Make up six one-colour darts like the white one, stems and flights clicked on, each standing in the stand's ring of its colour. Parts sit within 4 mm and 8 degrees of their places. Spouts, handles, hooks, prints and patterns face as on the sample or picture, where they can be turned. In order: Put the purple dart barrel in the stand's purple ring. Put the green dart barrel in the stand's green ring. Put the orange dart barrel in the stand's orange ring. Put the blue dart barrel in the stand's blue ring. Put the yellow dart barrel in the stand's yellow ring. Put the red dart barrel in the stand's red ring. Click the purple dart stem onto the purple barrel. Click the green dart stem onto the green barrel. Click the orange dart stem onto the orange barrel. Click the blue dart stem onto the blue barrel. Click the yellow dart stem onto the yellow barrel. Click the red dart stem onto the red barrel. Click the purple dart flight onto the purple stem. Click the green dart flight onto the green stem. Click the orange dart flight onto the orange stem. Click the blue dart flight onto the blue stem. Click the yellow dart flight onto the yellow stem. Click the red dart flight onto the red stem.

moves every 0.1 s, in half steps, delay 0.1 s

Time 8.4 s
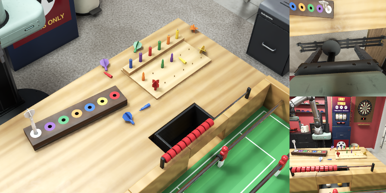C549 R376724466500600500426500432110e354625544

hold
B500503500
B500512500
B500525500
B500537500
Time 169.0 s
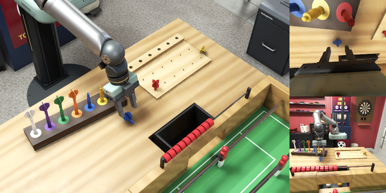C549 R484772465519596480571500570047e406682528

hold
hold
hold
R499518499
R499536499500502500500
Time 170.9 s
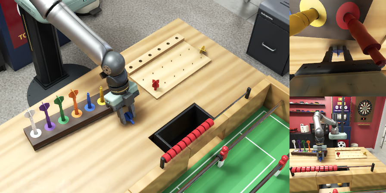C549 R484783465520596480572500570033e408688526

hold
R499502499500500500500
hold
hold
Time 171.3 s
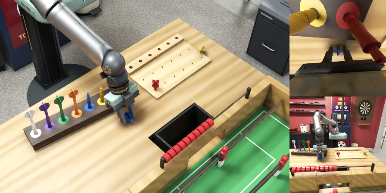C549 R484783465519596480572500570033e408688526

hold
R499486499
R497466500499498504500
R487438502494490516500
R478422504490482529500
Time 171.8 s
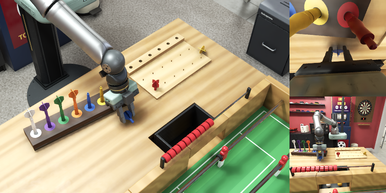C549 R484780465518596480571501570033e407686527

R465416503488474546500
R456420504486468560500
R455428505488466567500
R452438505491464567500
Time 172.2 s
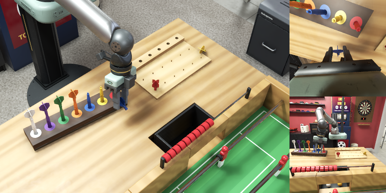C549 R478764466497596473556524579033e414674533

R451446504498464568500
R449450505504464568500
R451456507508464566500
R448462510515462564500
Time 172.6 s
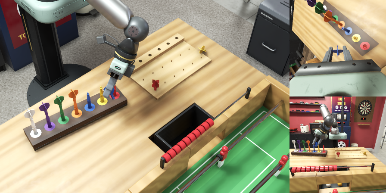C549 R466750467456581461508546588033e424668538

R448468510524458557500
R448476510534456546500
R450490511539458538500
R460504512537464528500
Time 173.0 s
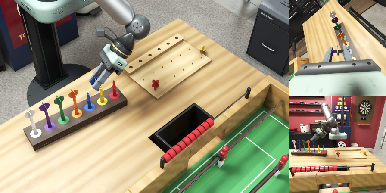C549 R456743469439566456468530590033e425664541

R475518507526474518500
R487526502515486508500e488510489
R496520502506494503500
hold
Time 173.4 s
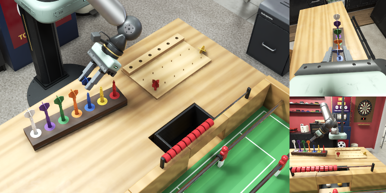C549 R449745470437564456443501582033e421663541

R501500501500500500500
hold
R501502499
R503506500
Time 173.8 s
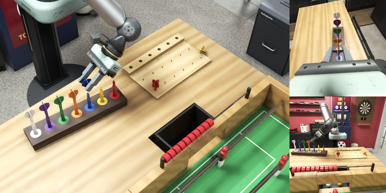C549 R448746471437564456443500582033e420664541

R503510503
R501512501
R500510500
R499508499
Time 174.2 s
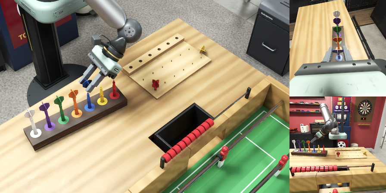C549 R449748471437564456443500582033e421665540

R499506499
R497504497
R496504499
R497506500
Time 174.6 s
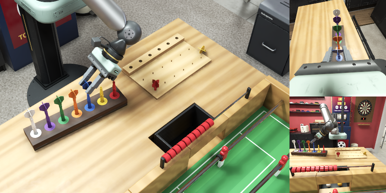C549 R449750471437564456443500582033e421665540

R500508500
R503510500
R501512501
hold
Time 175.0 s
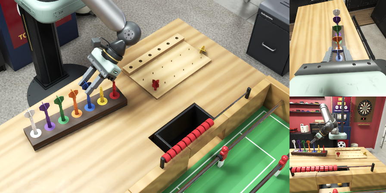C549 R448750471437564456443500582033e421666539

hold
hold
R500518500
R500524500
R500530500
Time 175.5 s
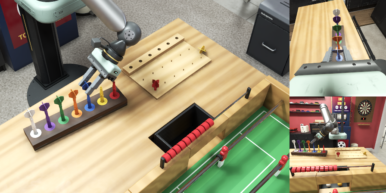C549 R448751471437564456443501582033e421666539

R500536500
hold
hold
hold
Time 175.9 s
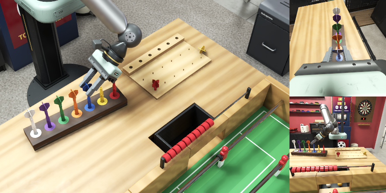C549 R449752471436563455443501582033e422667539

R499518501
R499508501
R499504499
R499502499503500500510
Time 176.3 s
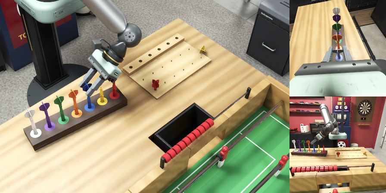C549 R448752471437564456443500582033e422667539

R500502500501500499507
R501498501
R506484505500500500500
R512472508
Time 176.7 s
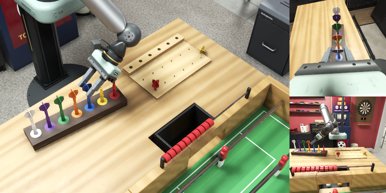C549 R448752471437564456443500582040e421666539

R518462510
R523460516501500499507
R547470534505500494500
R572482551509498490500
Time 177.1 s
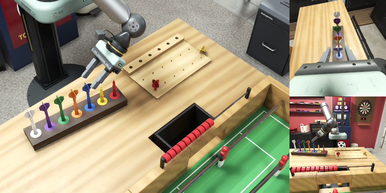C549 R453744474438565457443500582047e422663542

R593490565513496485500e525500509
R599496570516496485500e527506506
R600502571516498485500
R603506574516496482500
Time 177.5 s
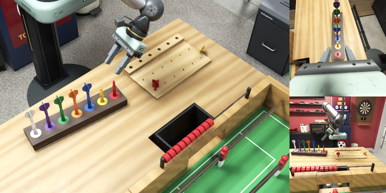C549 R473742489446576463440497580047e428662544

R603508574516496482500
R602510573516496482500
R603512574517496481500
R602514573516496479500
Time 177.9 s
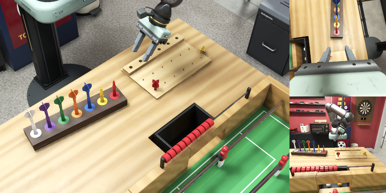C549 R496744505458586471438496578047e437665546

R602518573515494481500
R602520573516494482500
R602522573516494479500
R602526573516494479500
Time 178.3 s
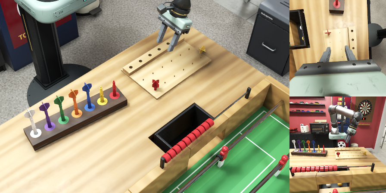C549 R518747522472594481434495575047e447671549

R600530571516494479500
R600536571516494479500
R597542569513496479500
R593550565513496479500
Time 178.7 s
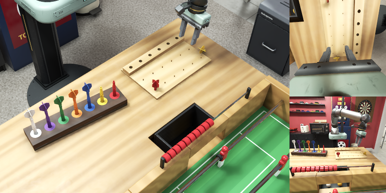C549 R540754538487599492430497572047e458679552

R574554553512496481500
R550554537509496487500
R529546521505498491500
R515538511
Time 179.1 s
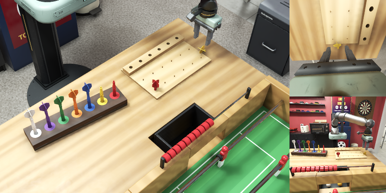C549 R554766548498600500428499569047e466690555

R503520500
hold
hold
hold
R500508500500492500500
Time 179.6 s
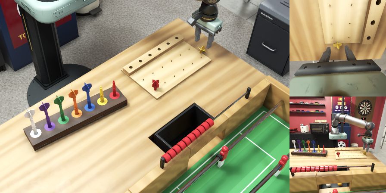C549 R555770549500600500428500570047e467693555

R501520499500484500500
R501538499
R500552500
R500544500
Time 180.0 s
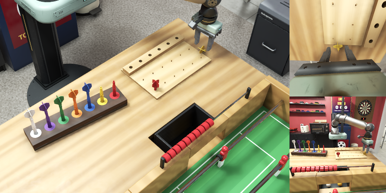C549 R556774548500600500423500564047e468695555

R500528500
R500512500
R500506500
hold
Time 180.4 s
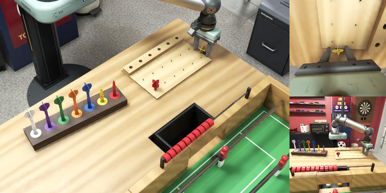C549 R556781549500600500423500564047e469699555

hold
R500502500500498500460
R500500500500498500460
R500500500500500500460
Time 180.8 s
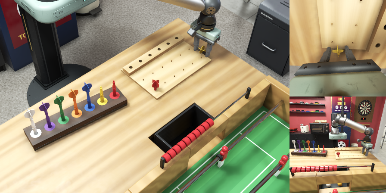C549 R556781548500600500423500564045e469699554

R500500500500500500490
R500500500500500500490
R500500500500500500490
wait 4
R497484497
R493466493499500499500
R478446483494500495500
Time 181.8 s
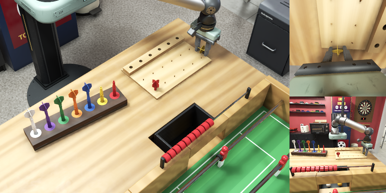C549 R555780548500600500423500564033e468698554

R460436467487500491500
R441428449479500487500
R427430440475500483500e404404470
R419438435472500480500e395404479
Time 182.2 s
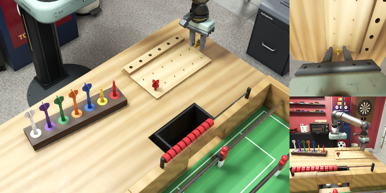C549 R547767541507599490423512563033e456683549

R414446431471500482500e396408493
R413452430469492483500e401416505
R411458428467484486500e404424513
R408462428466476493500
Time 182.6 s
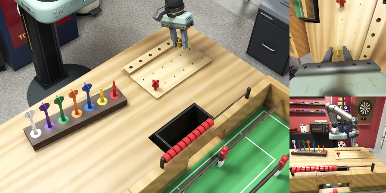C549 R529754526522592468425537556033e434663547

R408464428464470498500
R407470427465466503500
R406474428464464508500e428458526
R406476428464462513500e432466525
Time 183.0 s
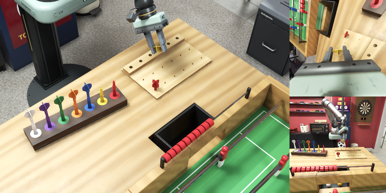C549 R509746510534581451418550526033e415649552

R403478429466462520500e438472525
R403484429470460527500
R403490431473456533500
R402496433474454535500
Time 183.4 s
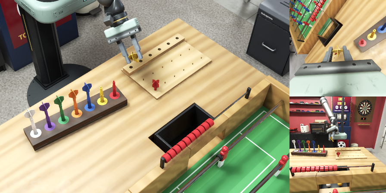C549 R488742494539572443409540488033e401642557

R404500433474454538500
R422508443478460534500
R441516458483468528500e475510489
R465524476488480516500e470520476
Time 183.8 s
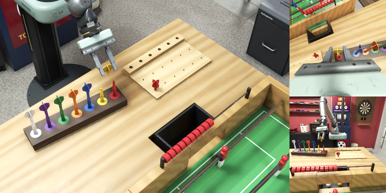C549 R468742480540572443413509452033e396640561

R487526491495492506500e476522473
R499516499
R500506500
hold
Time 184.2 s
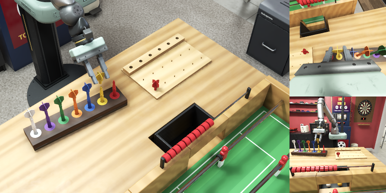C549 R463747477539572442417500444033e391643556

hold
R499506501
R497512503
R497512503
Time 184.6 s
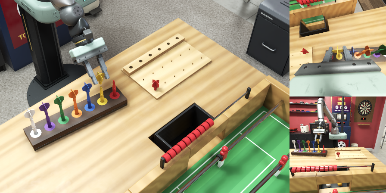C549 R463748477539572442417500444033e391644556

R500510503
R501510499
R501508496
R501504496
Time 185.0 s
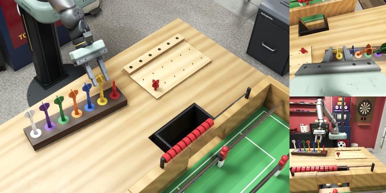C549 R463750477539572442417500444033e389646553

R503504497
R501506499
R499508501
R499508501
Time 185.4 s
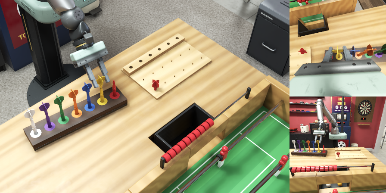C549 R463751477539571442417500444033e389647552

R499510501
hold
hold
hold
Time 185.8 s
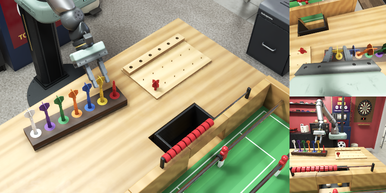C549 R463751477540571442417500444033e388648552

R500516500
R500522500
R500528500
R500528503
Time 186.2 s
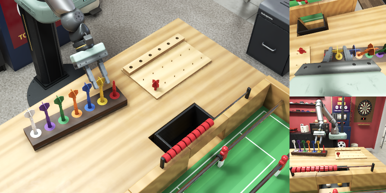C549 R463752476540571441417500444033e387649551

R499530501
hold
hold
hold
R499518501
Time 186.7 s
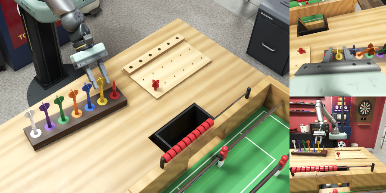C549 R463753477540570441417500444033e386650550

R499508501
R500504500
R500502500503500503510
R500500500501500501504
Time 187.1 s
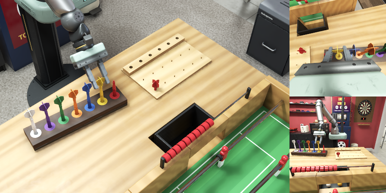C549 R463753477539571442417500444033e388649551

hold
hold
R500498500
R497486506
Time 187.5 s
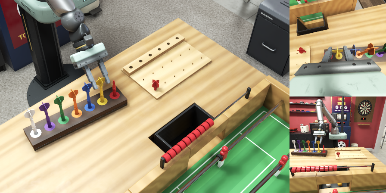C549 R463753477539572442417500444037e389648551

R493470510
R489458515
R492454517499496501500
R507456519493486510500
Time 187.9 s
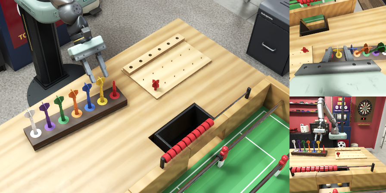C549 R461745479539572442417500444037e390643557

R522462520486472522500
R541474521478458534500
R551488519472448543500e564486525
R559498518470444545500
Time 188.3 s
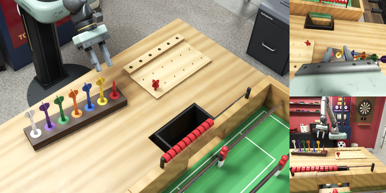C549 R467738484540572443436477427037e399635567

R556502515470446545500
R547504513477452541500
R540508512486460536500
R536508511492464533500
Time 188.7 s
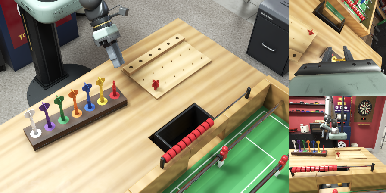C549 R479739487539573444480447417037e414634572

R536508511493466532500
R533510511495464533500
R539516514498454541500
R546522515503444548500
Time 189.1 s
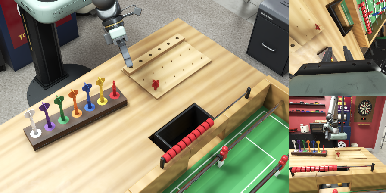C549 R486741490534580451518443420037e431636579

R549526517505440548500
R545528516508438545500
R543530518512436543500
R545536516518436540500
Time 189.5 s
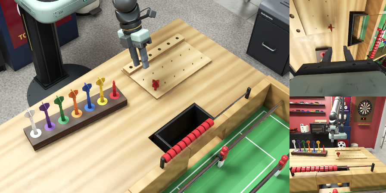C549 R497747493522592468570462439037e445643579

R543542518522434536500
R538548518523436531500
R533556517524444524500
R526558513522454517500
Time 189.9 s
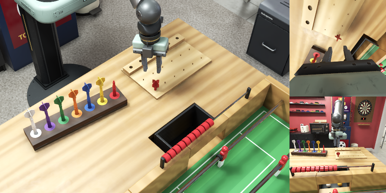C549 R506756497506599491597492478037e454655569

R513550506513472509500
R504536504504488504500
R501518501
hold
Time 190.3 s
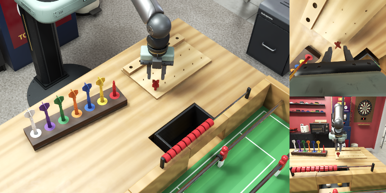C549 R508766499499600500600501496037e458666562

hold
R500514500
R500530500
R500536500
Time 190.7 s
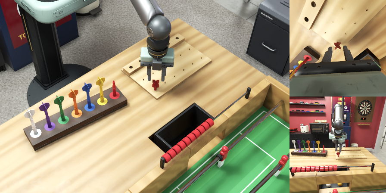C549 R508768498500600500600500496037e458667561

R499530499
R499524499
R500522500
R501514501
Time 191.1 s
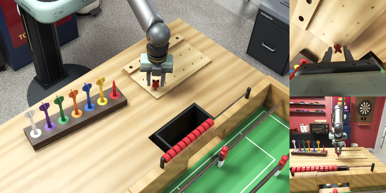C549 R508774498500600500600500496037e459670560

R500506500
R500502500
R500502500500500500463
hold
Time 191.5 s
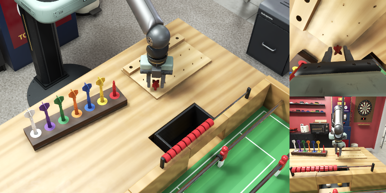C549 R508776498500600500600500496034e460672559

hold
hold
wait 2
R500482500
R499462499500502500500
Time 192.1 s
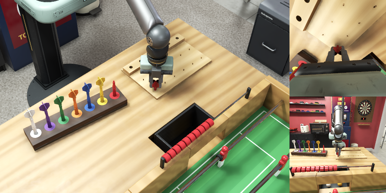C549 R508776498500600500600500496020e460672559

R489438498500514500500e490468518
R475422491500530500500e486458522
R458412487500554500500e477452522
R441414482501572501500e474454520
